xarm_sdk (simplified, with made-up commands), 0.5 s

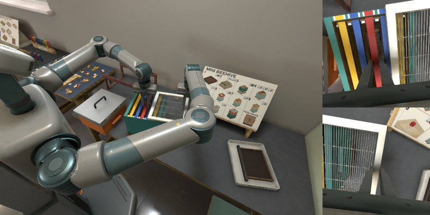R 716 -163 234, 0 0 -100, 60 -80 0, 19. L 556 28 209, 1 0 -100, 61 -79 0, 18. Base. Camera 157 -557 902, 47 53 -71, 75 -66 1
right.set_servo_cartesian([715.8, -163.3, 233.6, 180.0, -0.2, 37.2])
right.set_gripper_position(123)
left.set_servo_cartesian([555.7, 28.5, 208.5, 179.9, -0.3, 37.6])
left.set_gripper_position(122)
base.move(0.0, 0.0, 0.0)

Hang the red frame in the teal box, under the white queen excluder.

right.set_servo_cartesian([715.6, -163.1, 234.2, 180.2, -0.1, 37.2])
right.set_gripper_position(0)
left.set_servo_cartesian([554.8, 28.7, 202.6, 180.0, -0.2, 37.5])
left.set_gripper_position(189)
base.move(0.1, 0.0, 0.0)
